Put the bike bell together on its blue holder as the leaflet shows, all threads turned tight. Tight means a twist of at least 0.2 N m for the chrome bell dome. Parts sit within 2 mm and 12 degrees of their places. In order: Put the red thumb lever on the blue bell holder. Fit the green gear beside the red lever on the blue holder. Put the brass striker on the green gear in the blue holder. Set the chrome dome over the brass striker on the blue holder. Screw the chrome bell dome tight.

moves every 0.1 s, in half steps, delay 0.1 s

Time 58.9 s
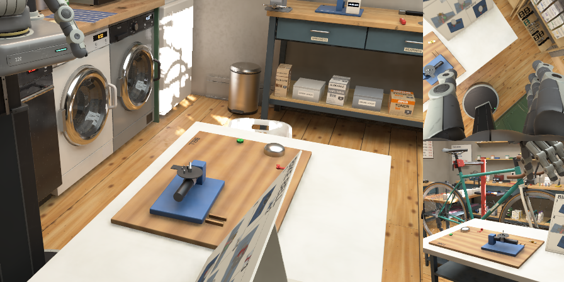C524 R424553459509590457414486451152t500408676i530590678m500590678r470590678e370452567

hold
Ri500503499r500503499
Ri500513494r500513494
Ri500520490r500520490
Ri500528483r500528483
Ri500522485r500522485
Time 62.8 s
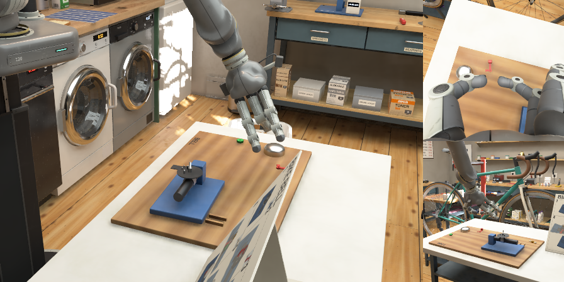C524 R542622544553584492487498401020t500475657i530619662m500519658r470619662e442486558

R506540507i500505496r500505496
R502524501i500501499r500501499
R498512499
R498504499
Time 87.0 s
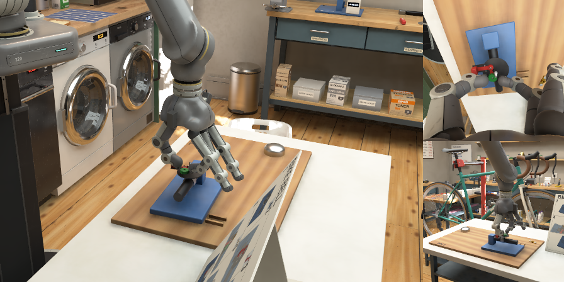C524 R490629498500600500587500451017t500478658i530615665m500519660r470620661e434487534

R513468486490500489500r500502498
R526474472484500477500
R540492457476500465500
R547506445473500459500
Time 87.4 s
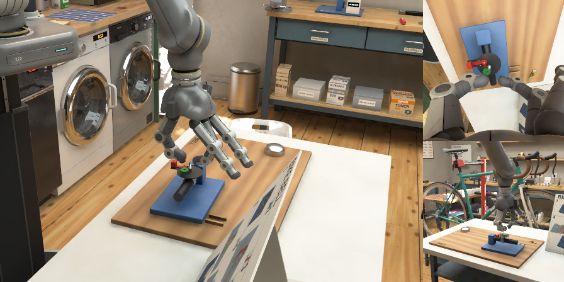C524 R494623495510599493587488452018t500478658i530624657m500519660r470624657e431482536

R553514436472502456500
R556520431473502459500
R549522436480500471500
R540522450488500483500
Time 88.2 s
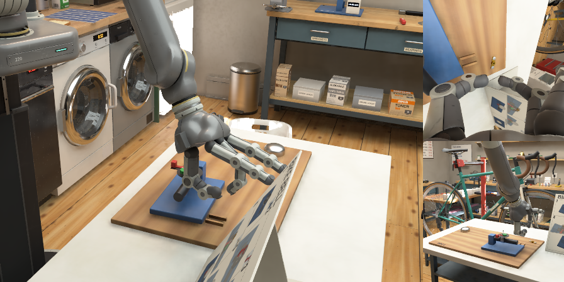C524 R512630472544584469574446460018t500478658i530624657m500519660r470625657e434491527

R500502500
hold
hold
R507500494506500507500
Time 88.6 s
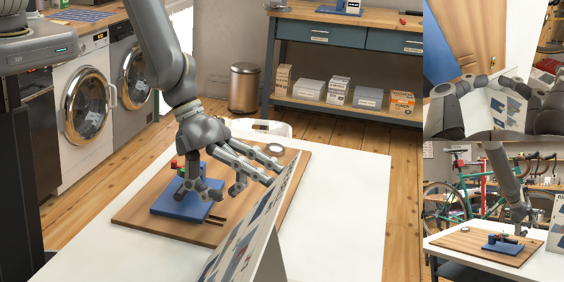C524 R513631472545584469574446460018t500478658i530624657m500519660r470625657e435492526

R516500490511500514500
R523504484516498523500
R528506482518498528500
R528510482519500531500
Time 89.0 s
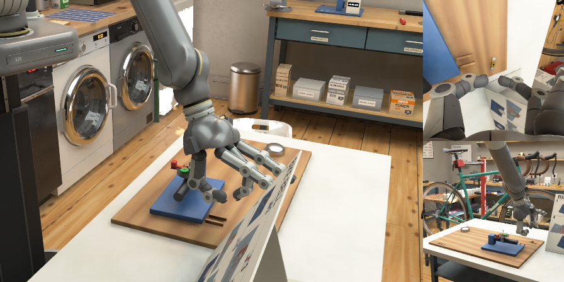C524 R516631469533592477580460456018t500478658i530624657m500519660r470625657e438498524

R526516486522500530500
R521520488521500527500
R517526488518500524500
R515530491514500522500
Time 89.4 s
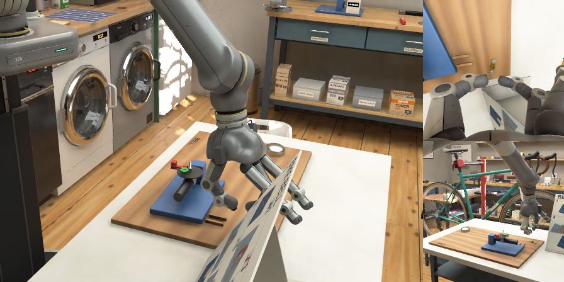C524 R521635466514599490586483452018t500478658i530624657m500519660r470625657e444511521

R511532494511500518500
R508536497508500510500
R503540499505500504500
R500534500
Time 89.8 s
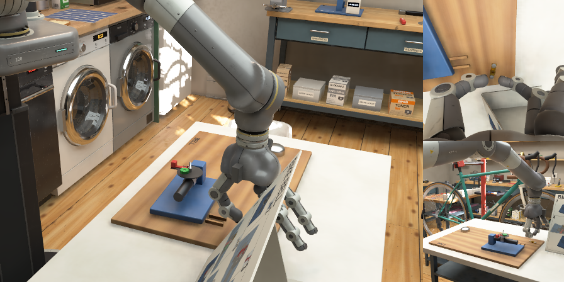C524 R523642465501600500588499452018t500478658i530624657m500519660r470625657e449532517

R502524501
R502512501
R500506500
R500502500
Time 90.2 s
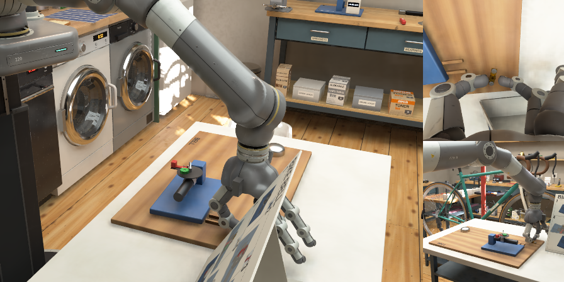C524 R523648465500600500588500452018t500478658i530624657m500519660r470625657e450537517

hold
hold
Rt500501500m500499500
Rt500505500m500495500
hold
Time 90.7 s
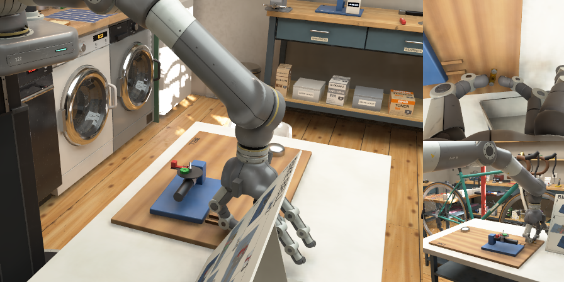C524 R523648465500600500588500452016t500479658i530624657m500518660r470625657e450537517

Rt500505500m500495500
Rt500504500m500495500
Rt500503500m500495500
Rt500504500m500495500
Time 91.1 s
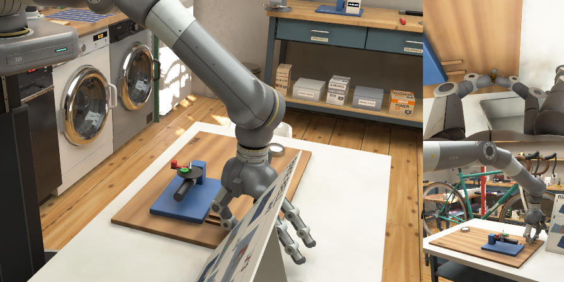C524 R523648465500600500588500452006t500484658i530624657m500513661r470625657e450537517

Rt500500499i500500501m500497498r500499501
Rt500502498i500496504m500495496r500494505
Rt500502497i500493506m500494495r500493506
Rt500504497i500493506m500493496r500492506
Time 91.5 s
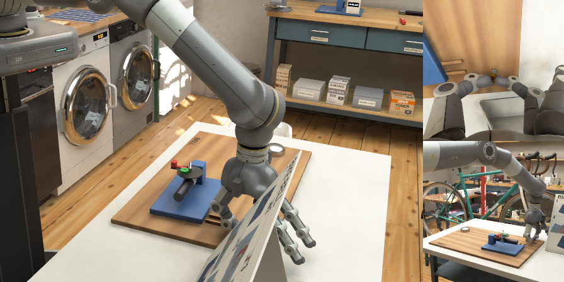C524 R523648465500600500588500452005t500483658i530623659m500512660r470622659e450537517

R500496500i500492506r500492506
R500490500t500505498i500492506m500494497r500492506
R500476500i500492506r500492505
R497462501i500492505r500492505
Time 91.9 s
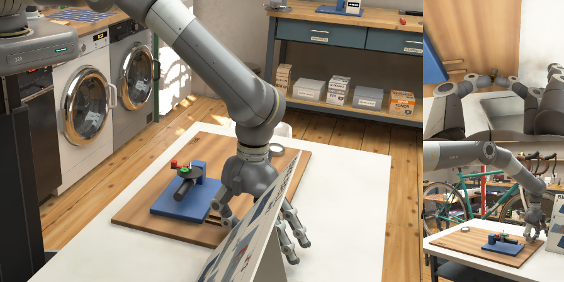C524 R523647465500600500587500452005t500483658i530613666m500512660r470612667e450536517

R490446513500496500500i500492505r500492505
R480434530500492500500i500492505r500492505
R465434548500488500500i500492505r500492505
R452446562499484502500r500493504
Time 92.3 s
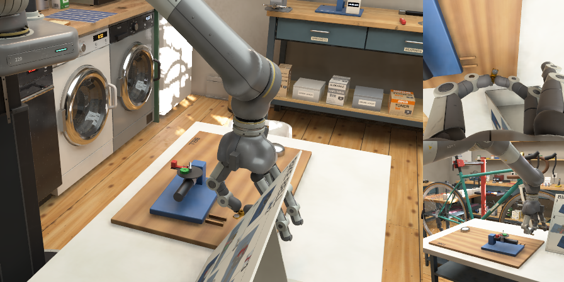C524 R520634470501600500589499455005t500483658i530604672m500512660r470603673e448523519

R444454569499480502500
R435462580501478503500
R427468588501476503500
R431478579502478501500
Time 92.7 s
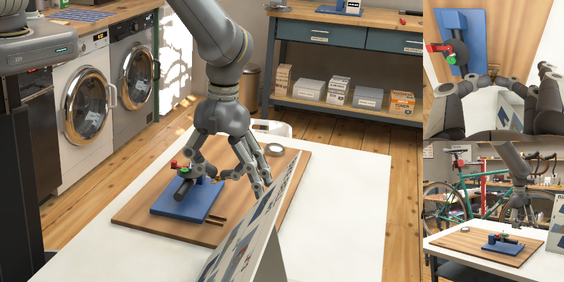C524 R507625486501600499595499470005t500483658i530599675m500512660r470597676e440499527

R441486563502482501500
R458496544501486503500
R472500529501490503500
R484500515
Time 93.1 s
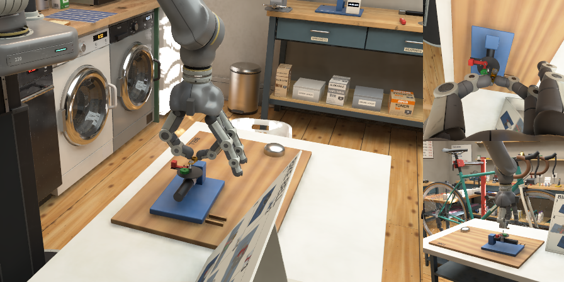C524 R495622499501600499599499483005t500483658i530599675m500512660r470597676e432485533

R493502506
hold
hold
hold
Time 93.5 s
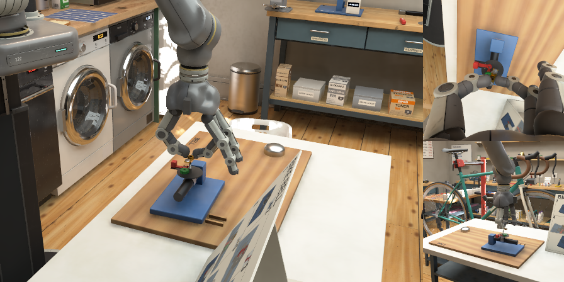C524 R494622501500600500599500484005t500483658i530599675m500512660r470597676e431484534

hold
R498498499500486500500
R497500501500474500500
R499502502500482500500
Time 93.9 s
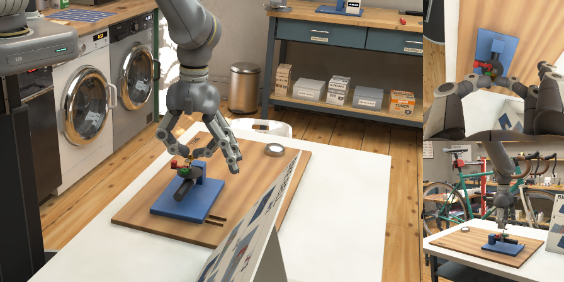C524 R493622501500600500600500491005t500483658i530599675m500512660r470597676e431484533

R500504500
R500504500
R500504500
hold
